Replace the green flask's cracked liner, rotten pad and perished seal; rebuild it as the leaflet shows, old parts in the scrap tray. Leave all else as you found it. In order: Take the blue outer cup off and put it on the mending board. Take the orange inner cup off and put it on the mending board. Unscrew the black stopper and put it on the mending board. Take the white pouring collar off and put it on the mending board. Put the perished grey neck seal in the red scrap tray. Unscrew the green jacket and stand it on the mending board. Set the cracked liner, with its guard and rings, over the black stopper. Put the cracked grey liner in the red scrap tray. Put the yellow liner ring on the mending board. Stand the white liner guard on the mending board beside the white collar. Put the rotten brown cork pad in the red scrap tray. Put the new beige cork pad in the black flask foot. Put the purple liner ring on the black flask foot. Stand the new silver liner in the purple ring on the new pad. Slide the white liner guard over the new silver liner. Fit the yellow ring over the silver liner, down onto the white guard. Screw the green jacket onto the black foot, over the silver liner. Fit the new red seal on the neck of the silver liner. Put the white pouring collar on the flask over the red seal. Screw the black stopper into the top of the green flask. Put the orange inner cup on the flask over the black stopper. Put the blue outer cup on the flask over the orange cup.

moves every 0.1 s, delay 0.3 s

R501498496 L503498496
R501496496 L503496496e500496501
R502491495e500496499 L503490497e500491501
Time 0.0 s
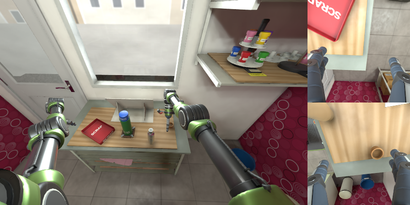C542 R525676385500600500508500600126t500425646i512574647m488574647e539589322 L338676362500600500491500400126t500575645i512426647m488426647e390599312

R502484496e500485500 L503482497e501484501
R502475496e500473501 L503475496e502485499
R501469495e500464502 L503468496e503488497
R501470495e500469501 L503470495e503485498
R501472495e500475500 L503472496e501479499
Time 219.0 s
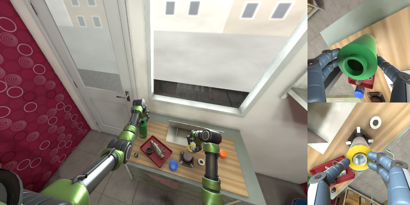C542 R565689341500600500549500413036t500473645i512526646m488526646e556661246 L473692395481597482571526566070t500544645i512457646m488456646e455634308

R500510498t500498500 Lt500470494i500525496m500527496
R500509499m500501501
R500509499
R500511499t500498500i500502501
R499513499
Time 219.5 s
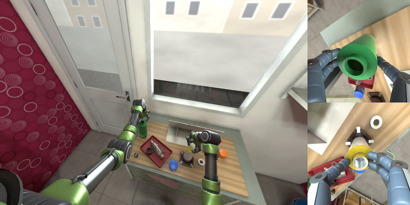C542 R565692341500600500549500413036t500473646i512526646m488526646e556662245 L473692395481597482571526566070t500544645i512457646m488456646e455634308

R500500500500500500500t500499500m500502501
Rt500501500
hold
Ri500502501
hold
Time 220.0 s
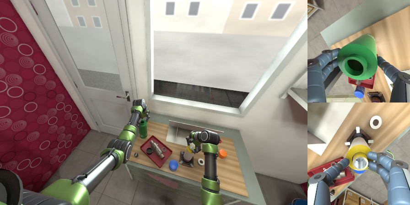C542 R565692342501600499549498413038t500471645i512526646m488526646e556661247 L473692395481597482571526566070t500544645i512457646m488456646e455634309

Rm500500501
hold
hold
R500497498501500501500t500498500i500502500m500501500
R499492498i500504500m500503500
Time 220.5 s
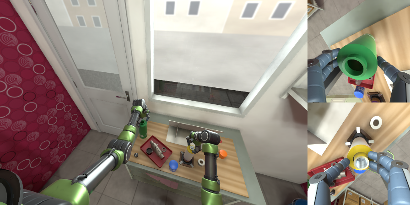C542 R565691341501600499549499413038t500472645i512527647m488527647e556661246 L473692395481597482571526566070t500544645i512457646m488456646e455634308

R499484498t500498500i500503500
R500477499i500501500m500501500
R500478499t500499500i500499499
R500482499
hold
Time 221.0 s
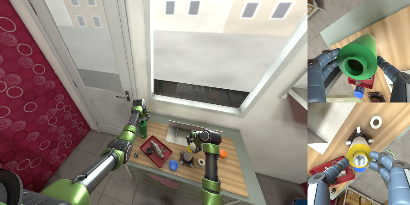C542 R565688341500600500549500413042t500471646i512530647m488530647e555661245 L473692395481597482571526566070t500544645i512457646m488456646e455634307

R500495499
hold
hold
Rm500500499
hold
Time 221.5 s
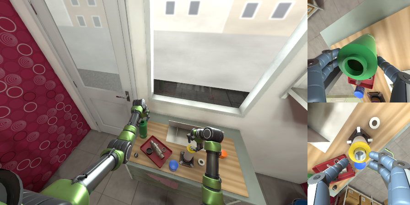C542 R565683341500600500549500413042t500470646i512529646m488529647e556661247 L473692395481597482571526566070t500544645i512457646m488456646e455634307

R500495498500501500500 L500495498
R501488497 L501488497
R507478493500502500500 L506477495500501500500
R517469486500504500500 L513465491500502500500
R529464477500506500500 L524457485500503500500
R540464469500508500500 L534454479500503500500
R548467466500509500500 L542455474500503500500
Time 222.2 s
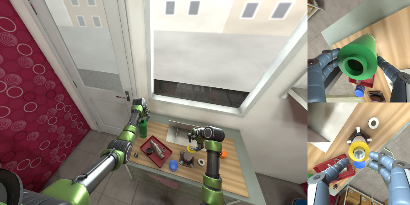C542 R566680340500600500548500412042t500470646i512529646m488529646e556661248 L474689394481597483571526566070t500544645i512457646m488456646e455634307

R552469467500510500500 L547458471500504500500
R556470474499511500500 L550463470500504500500
R559470484499511499500 L551467470500505499500
R560471497499512499500 L552469469500505499500
R560472508499512499500 L553471468499505499500
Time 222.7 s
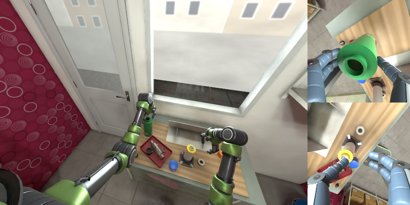C542 R582665329500600501538501407042t500470646i512529646m488529646e560661249 L488671386480597484574525562070t500544645i512457646m488456646e461636304

R556477515500511500500 L554472467499505500500
R550487517500510500500 L554473467500505500500
R542502517500509499500 L555474467500505500500
R534519514500508499500 L554476466500505499500
R524535511500508499500 L554476466500505499500
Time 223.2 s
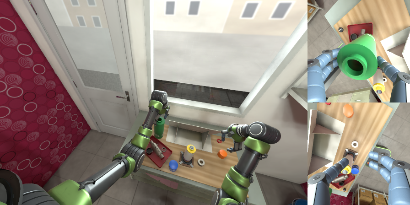C542 R608654328499600500522500402042t500470646i512529646m488529646e573656259 L510658373480597485578525557070t500544645i512457646m488456646e472635300

R516551507500509499500 L554477467500505499500
R509559504501508499500 L555478466500505499500
R504561501501507499500 L555479466500505499500
R500552499501506499500 L555482466500504499500
R499540498 L554484467500504499500
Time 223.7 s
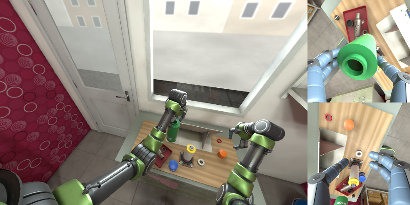C542 R622663334499600499509499400042t500470646i512529646m488529646e577654261 L534648359479597487583525551070t500544645i512457646m488456646e484631297

R498524499 L549491470
R498512499 L540497475500502500500
L527505482
L514510490
L505510495500501499500
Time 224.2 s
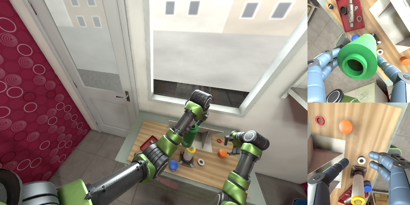C542 R623684335500600500501500400042t500470646i512529646m488529646e571658255 L558641345479597489586524545070t500544645i512457646m488456646e498624292

L500506498
R499498499500501500500
L498500499
hold
hold
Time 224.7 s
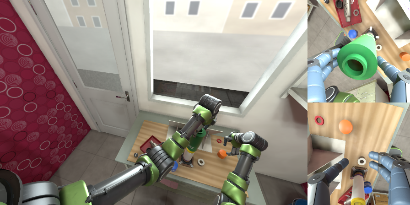C542 R623685335500600500501500400042t500470646i512529646m488529646e570658254 L565644341479597489586524544070t500544645i512457646m488456646e501623290

hold
hold
R498499499
R497499499 L497498498
hold
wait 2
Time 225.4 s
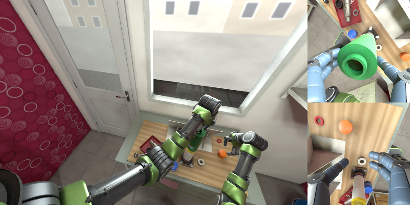C542 R623685335500600500500500400042t500470646i512529646m488529646e571658254 L565645341479597489587524544070t500544645i512457646m488456646e501623290

L499499499
L499501499
L500504499
L499505498
L499506498
L499505498
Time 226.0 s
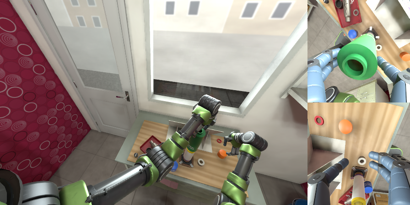C542 R623685335500600500500500400042t500470646i512529646m488529646e570658254 L565645341479597489587524544070t500544645i512457646m488456646e501624290

L499505499
L499505499
L498505499
hold
hold
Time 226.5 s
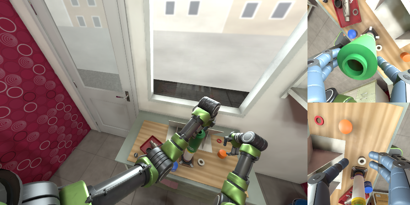C542 R623685335500600500500500400042t500470646i512529646m488529646e570658254 L565648341479597489587524544070t500544645i512457646m488456646e500625289

hold
L499506498
L499513498
L499524498
L499531499
L499537499
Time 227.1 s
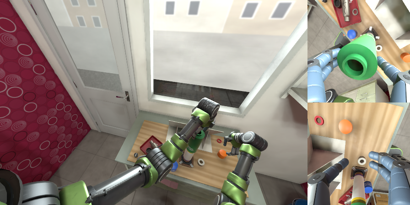C542 R623685335500600500500500400042t500470646i512529646m488529646e570658254 L565650341479597489587524544070t500544645i512457646m488456646e500625289

L498539499
L498539498
L499539498
L499539498
L499538498
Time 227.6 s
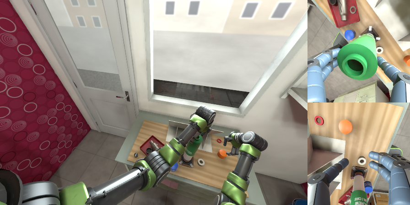C542 R623685335500600500500500400042t500470646i512529646m488529646e570658254 L565663341479597489587524544070t500544645i512457646m488456646e497629287

L499535498
L499531498
L499525499
L499520499
L499518499
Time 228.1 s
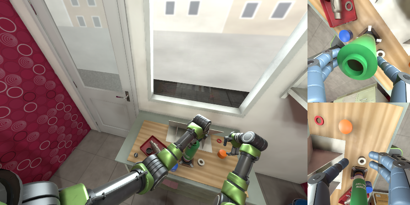C542 R623685335500600500500500400042t500470646i512529646m488529646e570658254 L565680341479597489586524544070t500544645i512457646m488456646e495633285

L498517499
L498516499
L498515499
L499512499
L499509499
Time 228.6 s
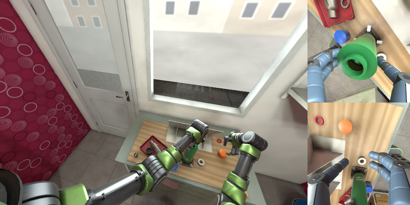C542 R623685335500600500500500400042t500470646i512529646m488529646e571658254 L565690341479597489587524544070t500544645i512457646m488456646e494634284

hold
hold
L498502499
hold
hold
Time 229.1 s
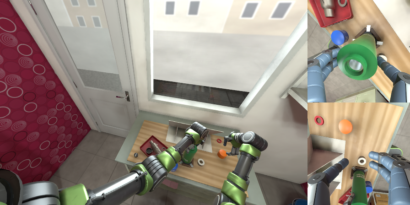C542 R623685335500600500500500400042t500470646i512529646m488529646e571658254 L565695341479597489587524544070t500543645i512457646m488456646e494634284

L498502498500512500500
L498502498500526500500
L498501497500546500500
L498501497500561500500
L498501497500570500500
L497501497500574500500
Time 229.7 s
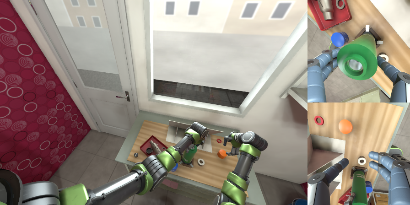C542 R623685335500600500500500400042t500470646i512529646m488529646e571658255 L566695341478597491591524534070t500543645i512457646m488456646e495633285

L497501497500575500500
L496501497500576500500
L496501498499576500500
L496501498499575501500
L496501499500575501500
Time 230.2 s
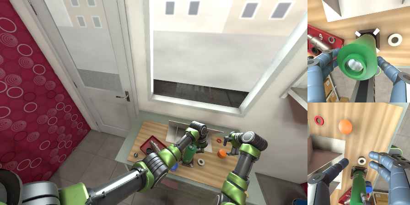C542 R623685335500600500500500400042t500470646i512529646m488529646e570658255 L565695340480597514579524444070t500544645i512457646m488456646e496631287

L496501499500575501500
L495501500501575501500
L496501500501575501500t500469495i500524496m500525496
L496501501501575501500
L496501501501575501500
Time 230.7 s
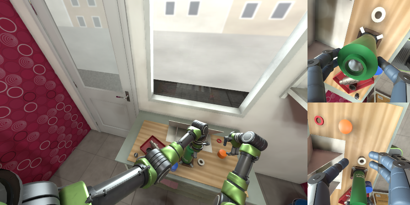C542 R623685335500600500500500400042t500470646i512529646m488529646e571658255 L565695340504597524486524404070t500544645i512458646m488456647e499626289

L497501502501576500500
L498501502501576500500
L498501502501576500500
L499501502501575500500
L499501502501575500500
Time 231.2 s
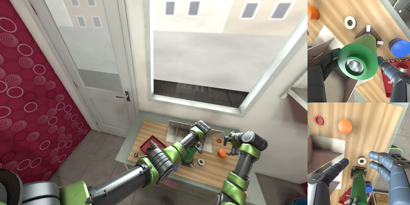C542 R623685335500600500500500400042t500470646i512529646m488529646e571658255 L565695340523597507408524469070t500545645i512458646m488457647e501625288

L500501502501575499500
L500501501501576499500
L501501501501576499500
L501501500501575499500
L501501500501574499500
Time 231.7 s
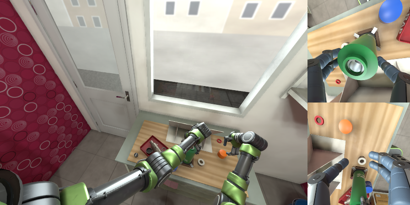C542 R623685335500600500500500400042t500470646i512529646m488529646e571658255 L565696340517597482430525567070t500545645i512458646m488457647e499629285

L501501500501571499500
L501501500501564499500
L501500500500547499500
L500500500500530499500
L499500499500515499500
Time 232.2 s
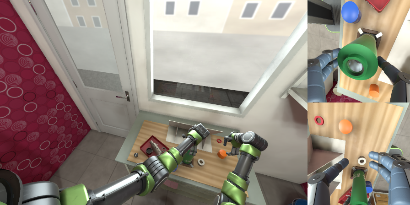C542 R623685335500600500500500400042t500470646i512529646m488529646e571658255 L565696340493597477528524593070t500544645i512458646m488456646e496633283

L499500499
hold
hold
hold
L499499499
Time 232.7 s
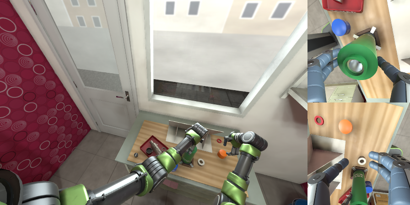C542 R623685335500600500500500400042t500470646i512529646m488529646e571658255 L565696341484597483566524571070t500544645i512458646m488456646e495634283

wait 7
L499500499t500478498i500517498m500518498
L499501499t500494500i500505500m500505500
Lt500501500i500499500m500499500
L499501499500498500500t500502500i500498500m500498500
L499501499499488501500t500503500i500497500m500497500
L498500499499475501500t500504500i500496500m500496500
L498499500499457501500t500509500i500491500m500491500
L497498500499442500500t500507500i500493500m500494500
L496498500499432500500
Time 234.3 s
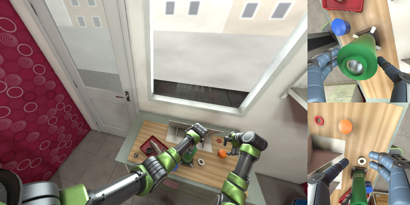C542 R623685335500600500500500400042t500470646i512529646m488529646e571658255 L565696341485597482563524574076t500547645i512455646m488453646e495634284

L496498500499429500500t500501500
L496499500500428500500
L497499499500428501500
L497499498500427501500
L497498497500427501500
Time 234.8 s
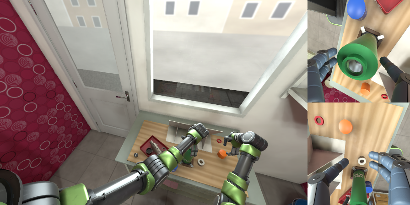C542 R623685335500600500500500400042t500470646i512529646m488529646e571658254 L564696341503596474490527596090t500554645i512447647m488447647e496632285

L496499496500428501500
L497499496501428501500
L498499496500428501500
L499499496500428500500
L499499497500428500500
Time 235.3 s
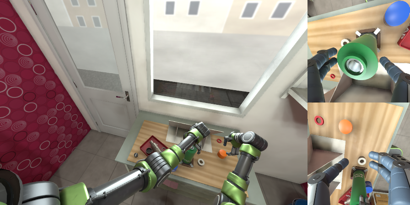C542 R623685335500600500500500400042t500470646i512529646m488529646e570658254 L564696340524596489411527537091t500554645i512447646m488447647e498629286

L499499497500428500500
L500499497500428500500
L500499497499427500500
L501499497499427500500
L501499498499427500500
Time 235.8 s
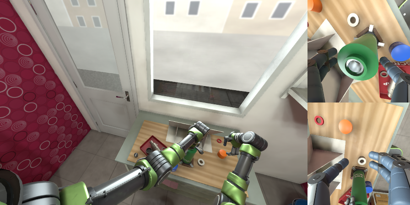C542 R623685335500600500500500400042t500470646i512529646m488529646e571658254 L565696340521596517424527440091t500554645i512447646m488446647e499627287

L501499498500428500500
L501499499500428500500
L501499500500428499500
L501499501500427499500
L500499501500427499500
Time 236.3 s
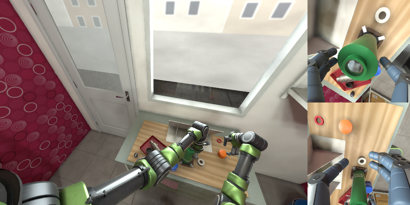C542 R623685335500600500500500400042t500470646i512529646m488529646e571658254 L565696340495596526516526405091t500554645i512447646m488446647e498628287

L500499501500428499500
L499499501500428499500
L499499501500430499500
L499498501501440499500
L499499501501453499500
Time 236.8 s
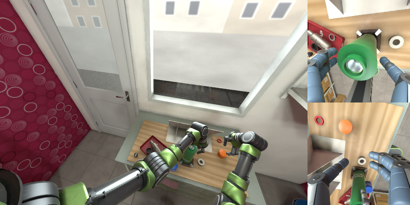C542 R623685335500600500500500400042t500470646i512529646m488529646e571658254 L566696340475596508591527469091t500554645i512447646m488446647e496630286

L499499500501472500500
L499499499500486500500
hold
hold
hold
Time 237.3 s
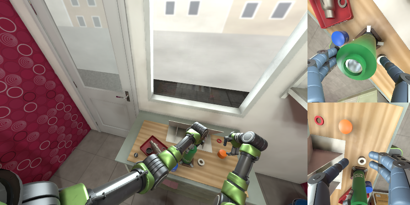C542 R623685335500600500500500400042t500470646i512529646m488529646e571658254 L565696341477597488585526545091t500554645i512447646m488446647e496632285

Lt500495500i500505500m500504500
Lt500487500i500512500m500512500
Li500512500m500512500
L499499499500501500500t500495500i500505500m500506500
L499499499t500493500i500506500m500505500
L499499499500503500500t500479497i500516499m500516499
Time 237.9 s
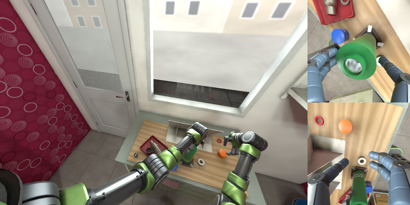C542 R623685335500600500500500400042t500470646i512529646m488529646e571658254 L566696341477597487583526549082t500550645i512451646m488450647e496632285

L499499498500512500500t500466492i500527496m500526496
L499499498500525500500t500467492i500527496m500527496
L499499497500544500500t500464490i500532494m500531494
L499499496500560500500t500465491m500531495
L498499495500570500500t500466491i500531495m500530495
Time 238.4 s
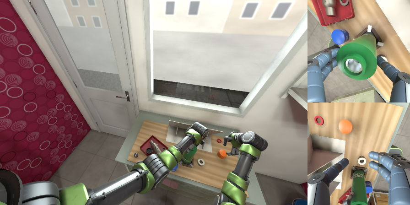C542 R623685335500600500500500400042t500470646i512529646m488529646e571658254 L566696341477597488586526545071t500543645i512455647m488454647e496632285

L497499495500573500500t500467492i500529495
L497499496500574500500m500528496
L496499497500575501500t500467492i500528495
L496499497500575501500
L495499498500575501500t500468493
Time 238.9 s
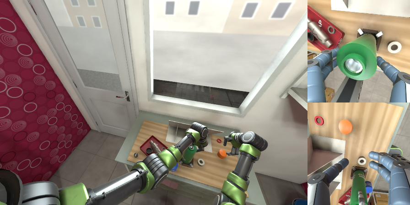C542 R623685335500600500500500400042t500470646i512529646m488529646e570658254 L565696340476597509591526467070t500543645i512456647m488455646e496631285

L495499499500574501500m500527496
L495499500500574501500
L495499501500574501500
L495499501501575501500
L496499502501575501500
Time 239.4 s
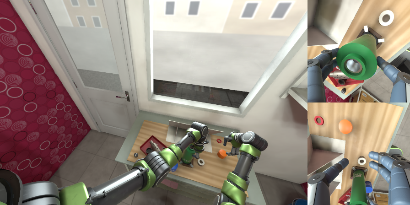C542 R623685335500600500500500400042t500470646i512529646m488529646e570658255 L565696340498597526512526404070t500543645i512456647m488455646e497629287

L496499502501575501500
L497499503501574500500
L498499503502574500500
L498499503502575500500
L499499503502575500500
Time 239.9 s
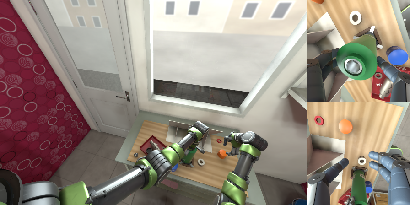C542 R623685335500600500500500400042t500470646i512529646m488529646e571658255 L564697340522597513420526446070t500543645i512456647m488455646e499627288

L500499503501575500500
L501499503501575499500
L501499502501575499500
L502499502501575499500
L502499500501575499500
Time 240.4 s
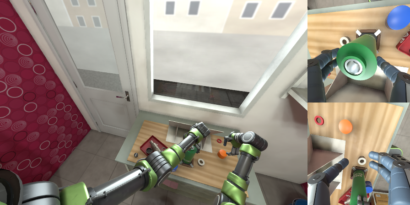C542 R623685335500600500500500400042t500470646i512529646m488529646e571658254 L564697340522597486415526546070t500543645i512456647m488455646e499628286

L502499500500573499500
L501499499500565499500
L501499499500556499500
L500499499500546499500
L500499499500538500500
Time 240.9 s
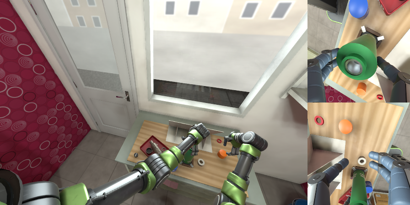C542 R623685335500600500500500400042t500470646i512529646m488529646e571658254 L565697341498597474504526596070t500543645i512456647m488455646e497631285

L499499499500525500500
L499499499500513500500
hold
hold
hold
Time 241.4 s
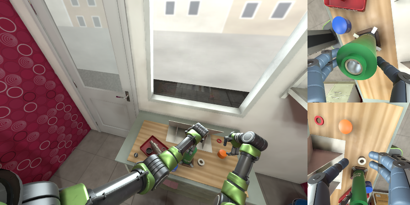C542 R623685335500600500500500400042t500470646i512529646m488529646e571658254 L566697341483597481563526573070t500543645i512456647m488455646e496632285

Lt500476496i500521498m500520498
Lt500492500i500507500m500507500
Lt500501500i500499500m500499500
L498499499500498500500t500502500i500498500m500498500
L498499499500489500500t500503500i500497500m500497500
L497499499500477500500t500504500i500496500m500496500
L497498499500461500500t500510500i500491500m500492500
L496498500500447500500t500508500i500493500m500494500
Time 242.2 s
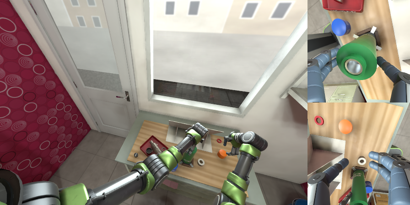C542 R623685335500600500500500400042t500470646i512529646m488529646e571658254 L565697341483597481565526572075t500545645i512453647m488452647e496632285

L496499500500438500500i500497500m500497500
L496499500500435500500
L496499499501434500500m500501500
L497498499501434500500
L496499498501434500500
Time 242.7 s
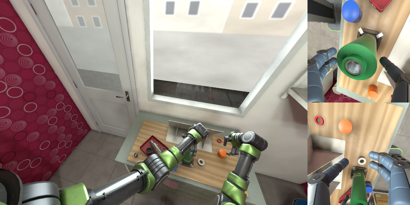C542 R623685335500600500500500400042t500470646i512529646m488529646e571658254 L565697341498596473506527596091t500554645i512446647m488446647e497631285

L496499497500434500500
L496499496500434500500
L497499497500434500500
L498499497500434501500
L498499497500436501500
